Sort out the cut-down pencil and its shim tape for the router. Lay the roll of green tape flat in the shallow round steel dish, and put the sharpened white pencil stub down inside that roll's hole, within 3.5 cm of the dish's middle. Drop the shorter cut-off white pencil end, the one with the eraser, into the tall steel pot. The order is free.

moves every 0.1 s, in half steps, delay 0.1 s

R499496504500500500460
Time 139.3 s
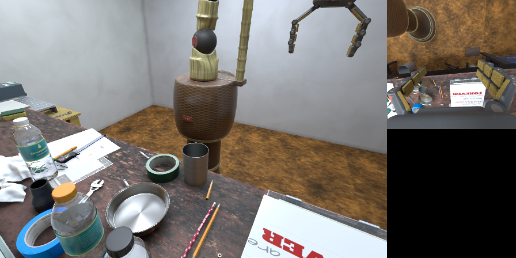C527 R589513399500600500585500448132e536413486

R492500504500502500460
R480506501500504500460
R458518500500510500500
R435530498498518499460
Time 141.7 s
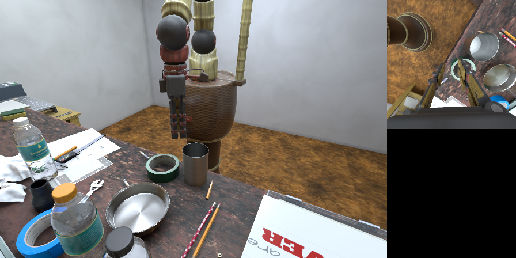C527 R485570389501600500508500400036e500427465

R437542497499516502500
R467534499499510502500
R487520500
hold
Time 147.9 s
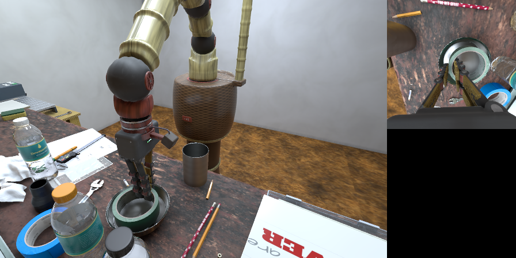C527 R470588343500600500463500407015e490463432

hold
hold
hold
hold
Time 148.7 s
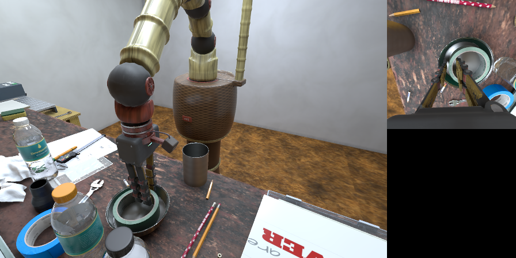C527 R470589343500600500463500407026e490464431

R499484502
R499470504
R496444511498502499500
R492430527500504500497
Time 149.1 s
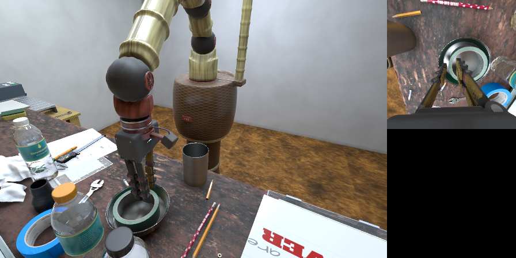C527 R470586343500600500463500407026e490462432

R485432554500510500500
R477454581500516500500
R470482595501518498500
R468502601503520499500
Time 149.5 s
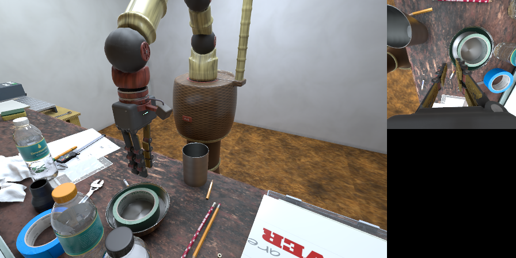C527 R466575355500600499456499410023e489449441

R468516601503520499500
R468520601502520501500
R470520602502520501500
R470522602502520501500
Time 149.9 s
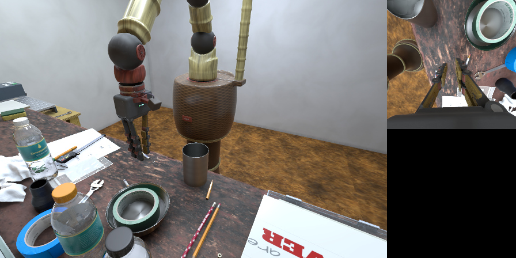C527 R459578375500600499443499418023e486441451

R470524600500520500500
R472528594500518500500
R477538575502514501500
R484546551502510501500
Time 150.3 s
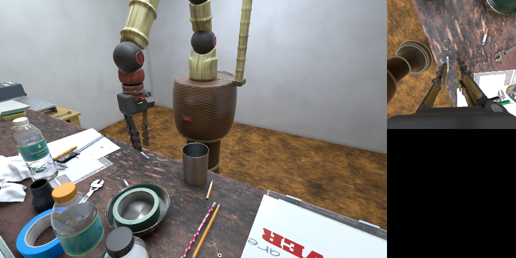C527 R453584395500600499432499426023e483437460

R492544527
R498530512
R499512504
R501502504
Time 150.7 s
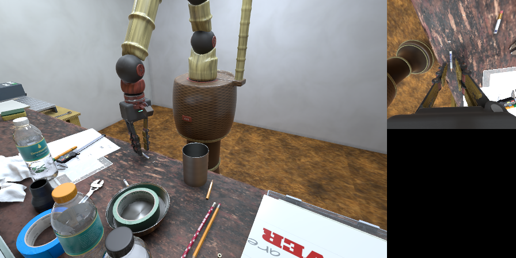C527 R452593400500600500430500428023e480440459

hold
hold
R500504500
R503510497500500500477
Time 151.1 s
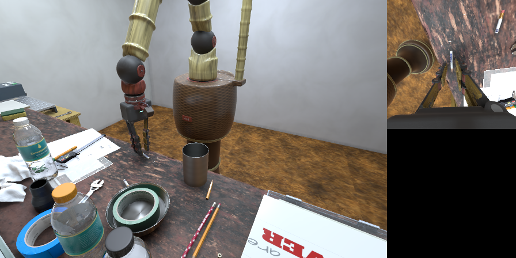C527 R452593400500600500430500428023e480440459

R505516498
R503512499
R501506503
hold
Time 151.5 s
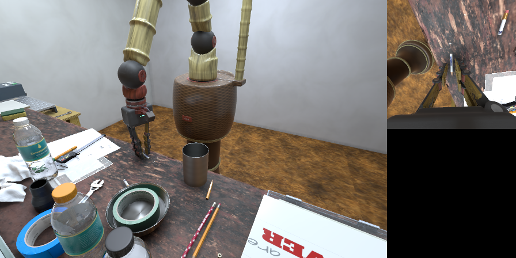C527 R453596399500600500430500428019e479443457

hold
hold
R499486502
R500472500
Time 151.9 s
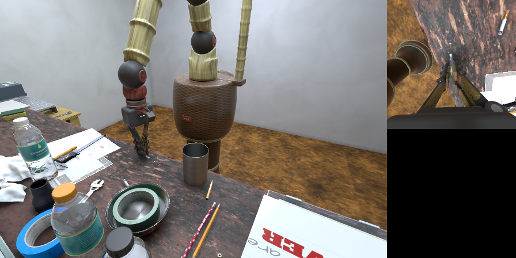C527 R453597399500600500430500428007e479443457

R503450486500502500500
R507436469
R511438440500502500500
R515454418501504498500
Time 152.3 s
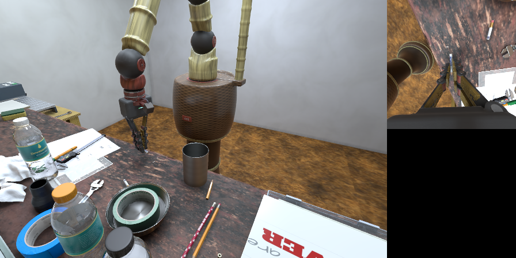C527 R454586394499600500430499429006e482439459

R518472404501506498500
R519482401498506499500
R521486401498506499500
R520484403
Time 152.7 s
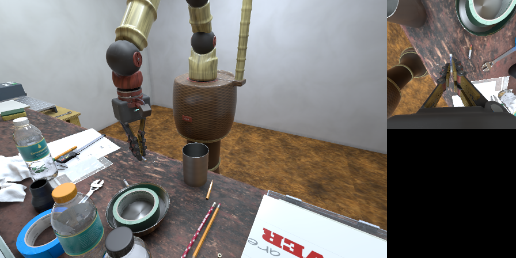C527 R458582374500600501427501432006e484442451

R518484402497504501500
R518484402497506501500
R521486401498506499500
R520486403498506499500
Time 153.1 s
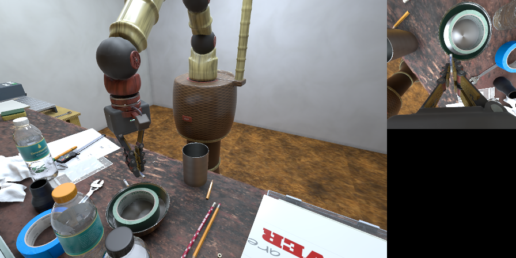C527 R462579353500600501424500435006e486452440

R517492411
R515496424497504501500
R509508452
R504514478
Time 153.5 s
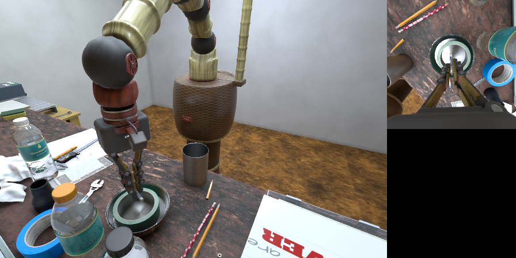C527 R466579334500600501422500437006e488465430

R501510498
hold
R501496504498500499500
hold
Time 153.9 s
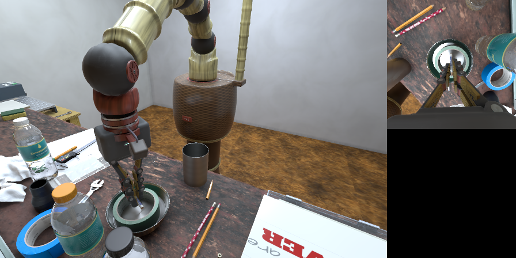C527 R466581333500600500422500437006e488468428

hold
R499510502
R499524502
R499542504
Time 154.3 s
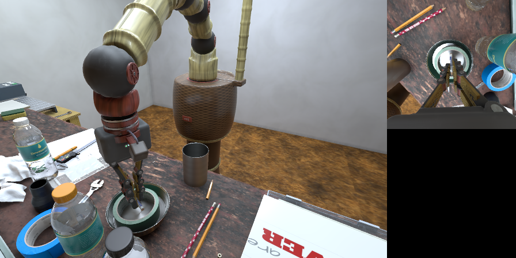C527 R466582332500600500422500437006e488469427

R497548501
R497540501
R499524502500500500510
R501508503
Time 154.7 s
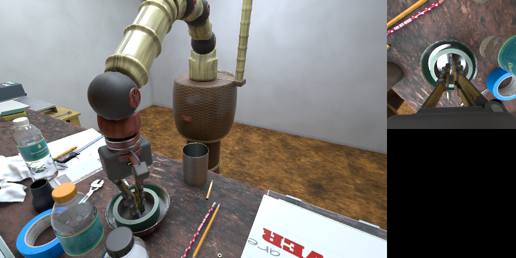C527 R466592332500600500422500437006e487475425

R501500504
hold
hold
hold
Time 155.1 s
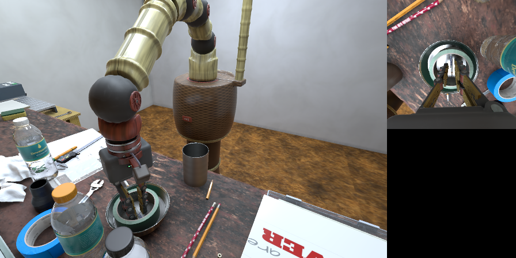C527 R466593332500600500422500437016e487476425

hold
R501496504
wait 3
R499486504
R499472504
R497448508
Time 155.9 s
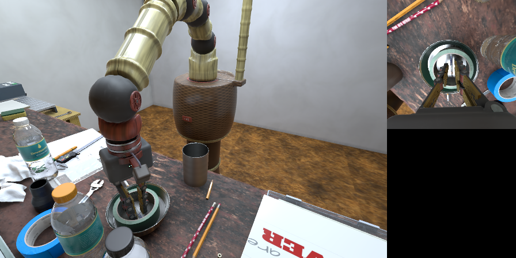C527 R466592332500600500422500437016e487476425

R491434518498500499508
R475438544
R461460573
R452482587
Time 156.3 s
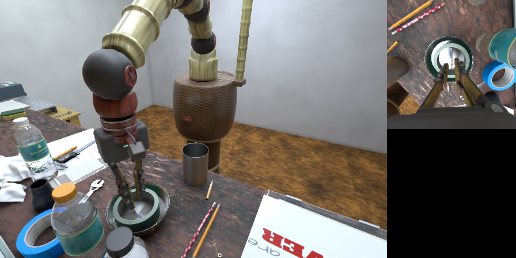C527 R464582336500600499422499437016e487466430

R449498588
R454516581
R462528571
R472540554502498501500
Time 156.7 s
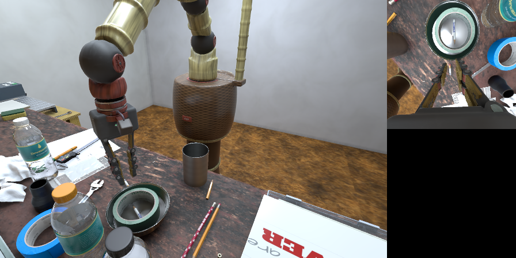C527 R454581353500600499422499437024e482455439

R481546536
R491544520
R495528507
R499510502
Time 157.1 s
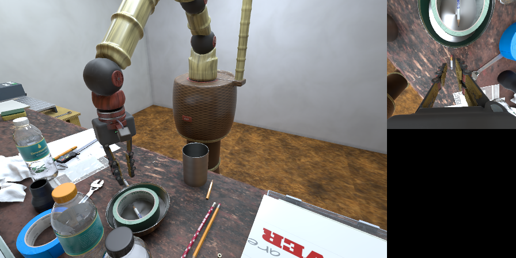C527 R449591361500600500423500436024e479457440

hold
hold
hold
R499504502
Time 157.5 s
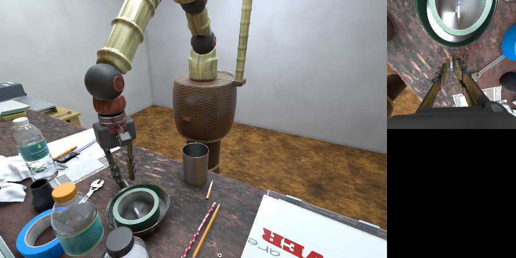C527 R449593361500600500423500436024e479458440

R499512502500502500476
R501518503
R502516501
hold
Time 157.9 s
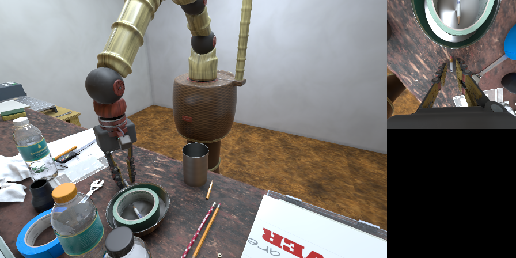C527 R449595361500600500422500437024e478460439

hold
R501498504
hold
hold
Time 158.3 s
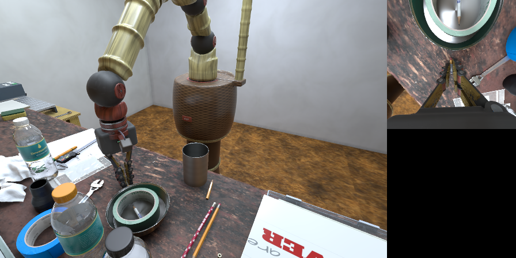C527 R449596360500600500422500437007e478461438

R501486504
R502470505
R513442505
R531424507
